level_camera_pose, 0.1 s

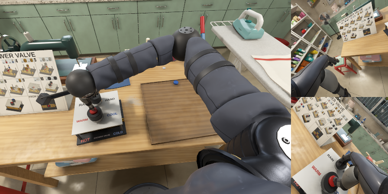R -225 437 334, 0 100 0, -46 0 89, 36, tips 15 22 124, 23 73 125, 6 73 125, -10 40 66, -22 39 59. L -524 276 -101, 0 100 0, 65 0 -76, 96, tips 15 12 123, 21 -106 124, 4 -106 125, -13 -107 122, -28 -104 102. Base. Head -30 50. Camera 590, 0 77 64, 100 0 0
R444609334500600500454500589036t500500500i500500500m500500500r500500500l500500500 L369569225500600500565500424096t500500500i500500500m500500500r500500500l500500500 B500500500 E500500

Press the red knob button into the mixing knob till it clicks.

R444609334501600501454500589037t501499501
